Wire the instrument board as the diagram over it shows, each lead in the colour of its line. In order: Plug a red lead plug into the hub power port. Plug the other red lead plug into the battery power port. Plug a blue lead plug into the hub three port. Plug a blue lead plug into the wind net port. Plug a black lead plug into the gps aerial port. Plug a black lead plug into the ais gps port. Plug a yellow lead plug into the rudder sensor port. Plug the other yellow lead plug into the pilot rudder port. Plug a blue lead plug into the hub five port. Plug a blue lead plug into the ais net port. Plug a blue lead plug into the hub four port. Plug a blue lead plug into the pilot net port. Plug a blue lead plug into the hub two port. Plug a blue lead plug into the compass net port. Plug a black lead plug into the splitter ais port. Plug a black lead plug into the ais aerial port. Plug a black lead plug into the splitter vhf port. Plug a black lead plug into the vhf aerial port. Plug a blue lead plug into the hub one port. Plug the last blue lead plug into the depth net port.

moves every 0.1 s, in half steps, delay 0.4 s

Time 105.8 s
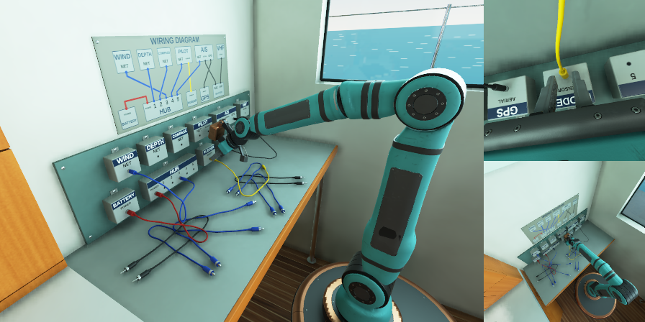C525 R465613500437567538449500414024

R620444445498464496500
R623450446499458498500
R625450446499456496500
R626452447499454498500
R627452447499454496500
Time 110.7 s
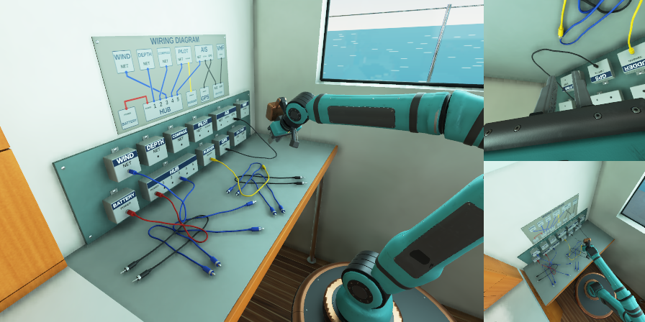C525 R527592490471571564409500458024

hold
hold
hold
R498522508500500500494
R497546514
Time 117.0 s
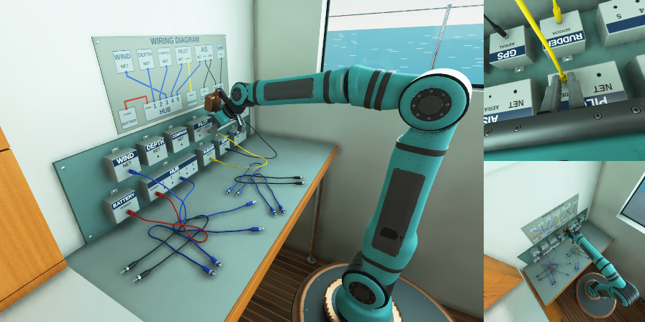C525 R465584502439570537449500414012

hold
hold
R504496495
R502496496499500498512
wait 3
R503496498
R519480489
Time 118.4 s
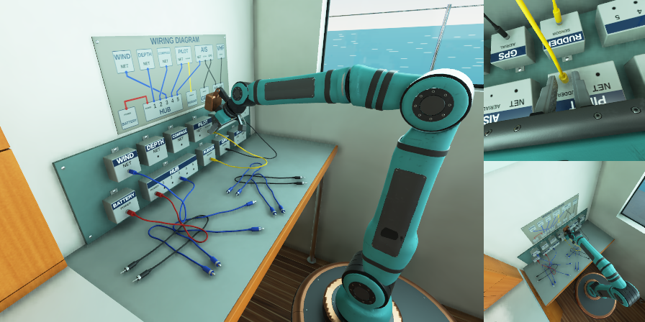C525 R465583502439570537448500414024

R608476435500450500500
R610488433499442498500
R611496432499438498500
R611504432499438498500
R613508432498438498500
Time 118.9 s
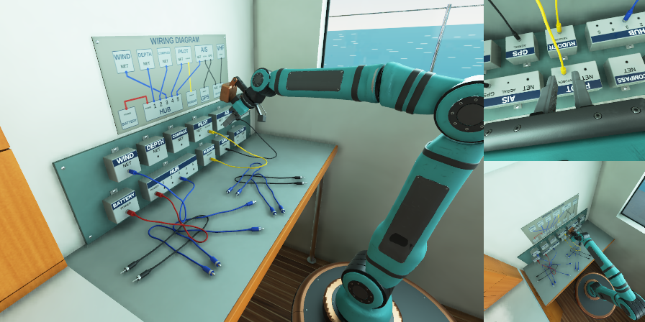C525 R483573491435570528461500408024

R611510433498442498500
R600510439498452498500
R583508450500464498500
R554506466
hold
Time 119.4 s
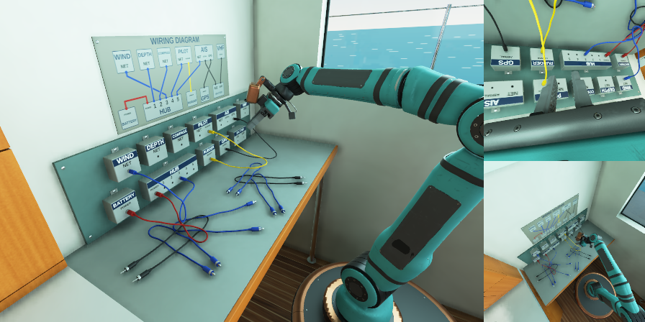C525 R505573478429571500501500400024

R511500494498496500500
hold
hold
hold
R478510489500488500500
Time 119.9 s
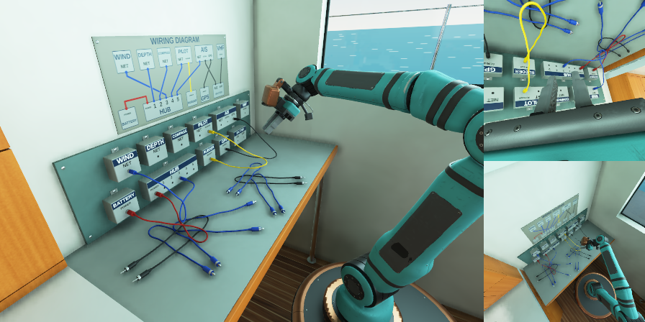C525 R518574470431571486520501402024

R456526478500474500500
R435546471500454500500
R432560469500442500500
R436570472500434500500
R446576474500432500500
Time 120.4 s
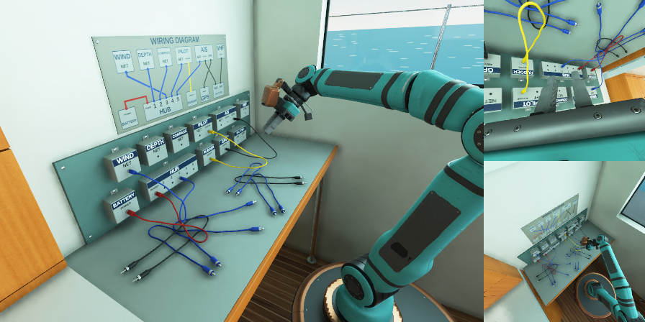C525 R518574470431571484522500402024

R453582477499430502500
R461588479499430502500
R466598482497430500500
R468602484499434499500
R473594486499450498500
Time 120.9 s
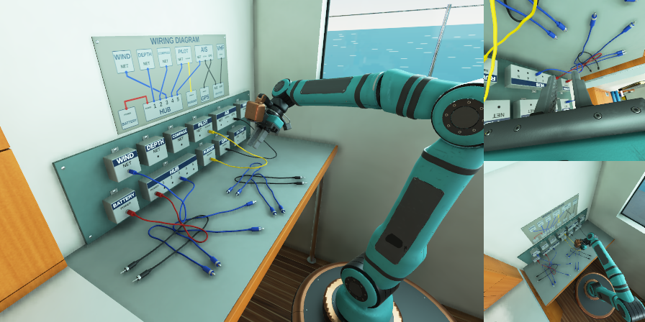C525 R504588464444571458560500420024

R481576489500468500500
R491546492500484500500
hold
hold
hold
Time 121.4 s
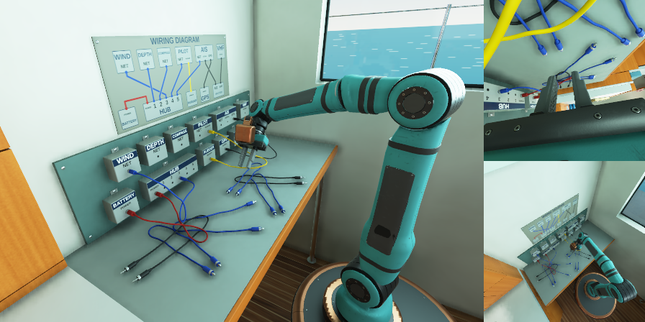C525 R497608461467571437588499453024

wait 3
R499498498
hold
hold
R495514485
R489534472501500502500
R480560458
R477574456501502502500
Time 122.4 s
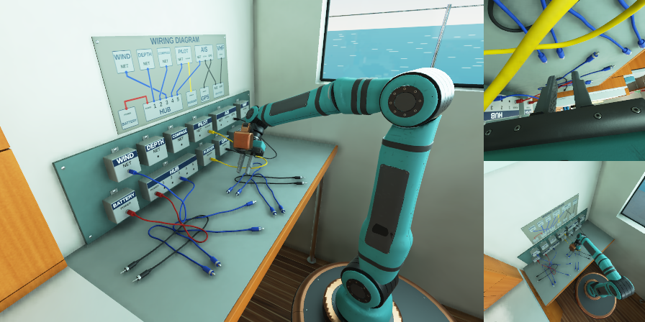C525 R496612461470571436590499457024

R483572464
R491560476
R497536488
hold
hold
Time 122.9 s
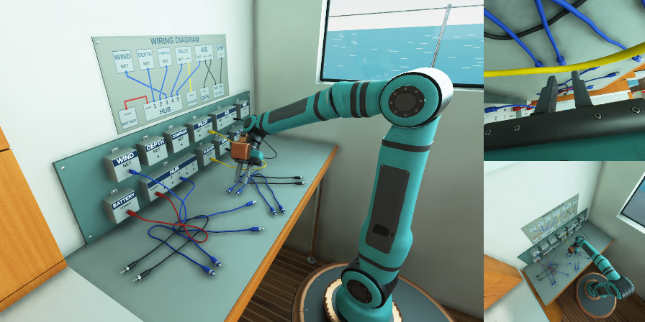C525 R492621455470571436590500457024

R502498499500500500476
R502498499
hold
hold
hold
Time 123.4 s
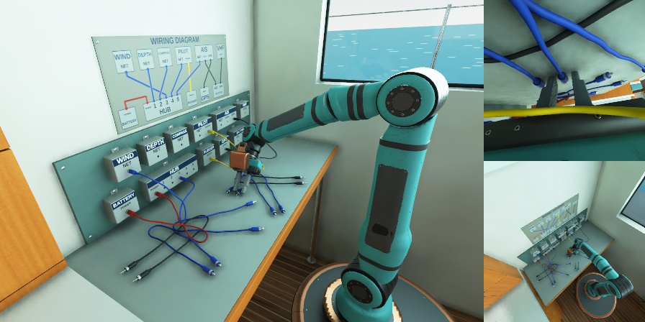C525 R491628453469571436590500457024

hold
R500466500
R500430500500502500500
R496384502500508500500
R495358503500514500500
R491342504500518500500
R488336506500522500500
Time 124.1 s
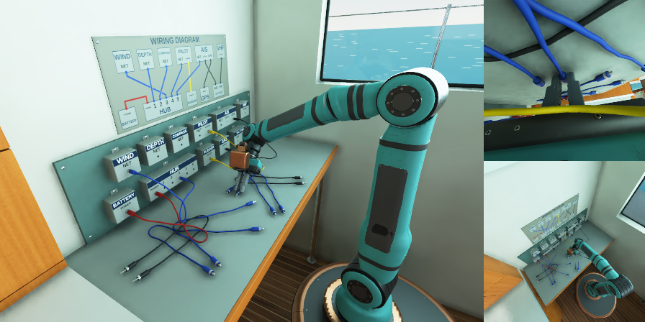C525 R491626453469571436590500456011

R486336508500524500500
R485334509498526501500
R483334511499528503500
R482334510498530504500
R483334510495532506500
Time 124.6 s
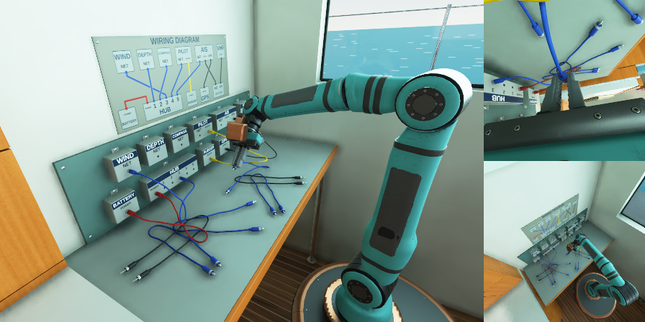C525 R490598454463571440585500447011

R483332511489534512500
R482332510485534516500
R483330511483534520500
R482330511484536520500
R483328511485538521500
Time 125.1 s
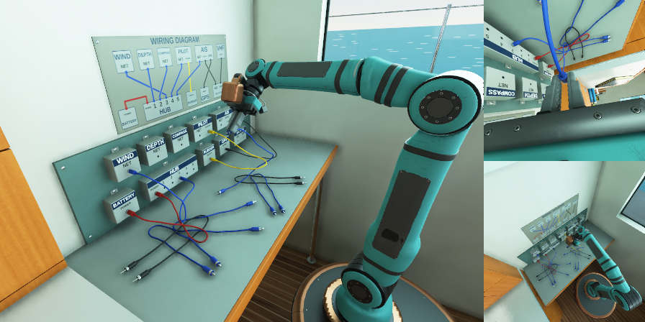C525 R486565456451570448573500431011

R482328511487538523500
R482328512488538525500
R482328510489538526500
R483330507488540526500
R484334488492540523500
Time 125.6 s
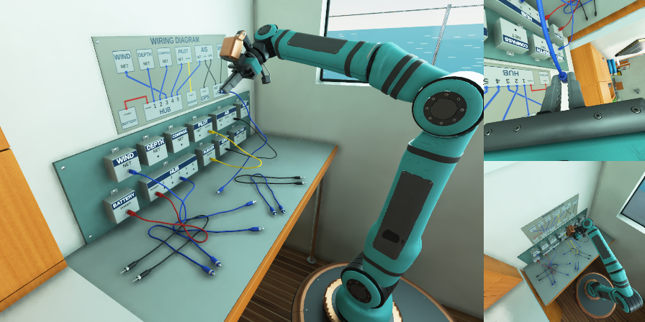C525 R483531459431557456554500416011

R483346463494540519500
R486376425498538512500
R490416391500538508500
R500470375501536504500
R510516376500534502500
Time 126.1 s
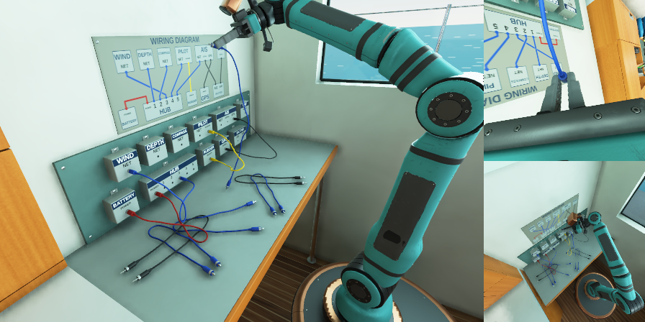C525 R479498460414543473530500405011

R523570416500534498500
R533612466501534492500
R538642515501536484500
R535652545498536480500
R526656558496536476500
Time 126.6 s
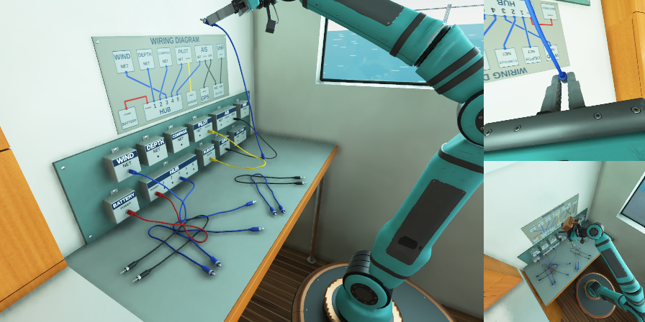C525 R478487439408539495505500400011

R513658561495534476500
R499658557496534474500
R486658550495532477500
R477656545494530477500
R469656541493528477500
